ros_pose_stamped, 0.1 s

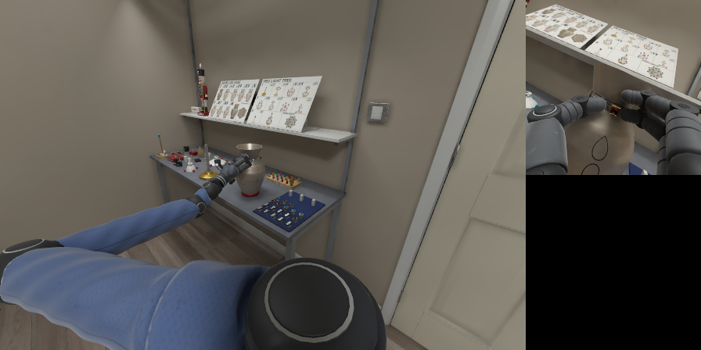R 475 -987 971, -18 -94 28, -88 28 38, 21, tips 0 -22 158, 15 21 160, -15 21 160. Base. Head -72 22. Camera 84 -93 1284, 28 -88 -38, -95 -31 0
pose: {position: {x: 0.4749, y: -0.9869, z: 0.9709}, orientation: {x: 0.467, y: -0.376, z: 0.376, w: 0.706}}
gripper: {position: 0.0207}
thumb: {thumb_x: 0.0000, thumb_y: -0.0225, thumb_z: 0.1585}
index: {index_x: 0.0152, index_y: 0.0206, index_z: 0.1601}
middle: {middle_x: -0.0152, middle_y: 0.0208, middle_z: 0.1596}
base: {forward: 0.0000, left: 0.0000, turn_left: 0.000}
head: {pan: -1.260, tilt: 0.390}

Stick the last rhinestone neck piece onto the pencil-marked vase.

pose: {position: {x: 0.4730, y: -0.9871, z: 0.9707}, orientation: {x: 0.477, y: -0.372, z: 0.387, w: 0.696}}
gripper: {position: 0.0216}
thumb: {thumb_x: 0.0000, thumb_y: -0.0224, thumb_z: 0.1587}
index: {index_x: 0.0152, index_y: 0.0208, index_z: 0.1603}
middle: {middle_x: -0.0152, middle_y: 0.0207, middle_z: 0.1595}
head: {pan: -1.258, tilt: 0.390}
